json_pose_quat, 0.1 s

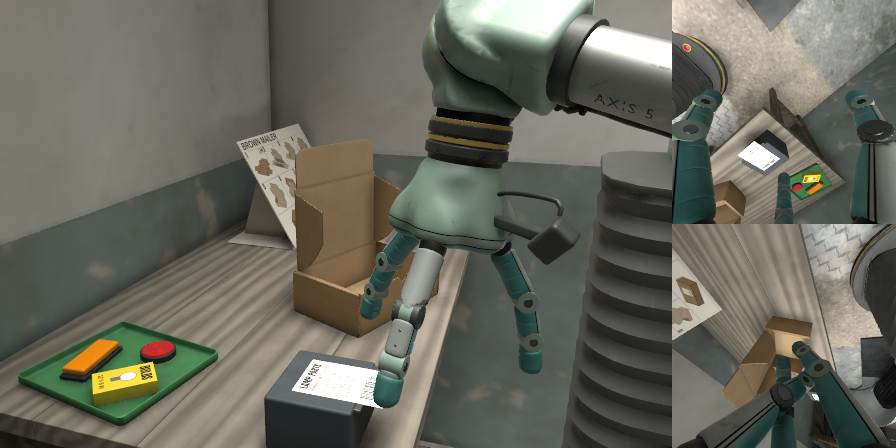R 445 -244 1102, 37 21 -91, -68 72 -11, 28, tips 0 34 130, 13 12 155, -13 7 155. L 322 551 1066, 9 11 -99, 8 99 11, 142, tips 0 82 147, 71 -41 146, -71 -41 147. Base. Camera 228 941 1286, 39 -87 -29, -91 -41 0
{"right": {"position": [0.445, -0.244, 1.102], "rotation": [0.215, -0.373, 0.902, 0.029], "gripper": 0.028, "thumb": [0.000, 0.034, 0.130], "index": [0.013, 0.012, 0.155], "middle": [-0.013, 0.007, 0.155]}, "left": {"position": [0.322, 0.551, 1.066], "rotation": [0.044, 0.042, 0.997, 0.055], "gripper": 0.142, "thumb": [0.000, 0.082, 0.147], "index": [0.071, -0.041, 0.146], "middle": [-0.071, -0.041, 0.147]}, "base": [0.000, 0.000, 0.000]}

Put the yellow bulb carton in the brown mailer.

{"right": {"position": [0.445, -0.243, 1.103], "thumb": [0.000, 0.033, 0.130], "index": [0.013, 0.013, 0.155], "middle": [-0.017, 0.009, 0.156]}, "left": {"position": [0.322, 0.552, 1.065], "index": [0.071, -0.041, 0.147], "middle": [-0.071, -0.041, 0.146]}, "base": [0.007, 0.033, -0.100]}
